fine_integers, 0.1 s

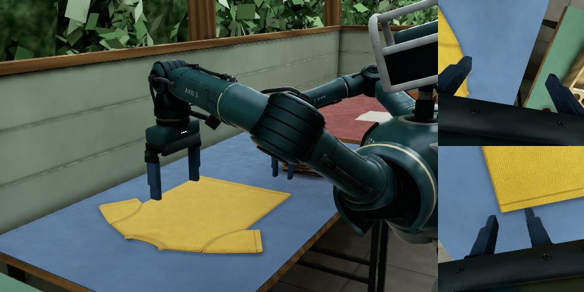R 467 -226 854, 0 0 -100, 100 1 0, 40. L 402 384 1028, 0 0 -100, 0 100 0, 110. Base. Camera -165 1082 1354, 53 -80 -27, -84 -55 -2
46682,-22606,85380,22071,22354,25,4013,40203,38369,102758,-23,31412,8,11000,0,0,0

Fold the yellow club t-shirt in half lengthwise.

46777,-22154,84863,22257,22166,117,4014,40192,38367,102775,-22,31411,3,11000,0,-2,0
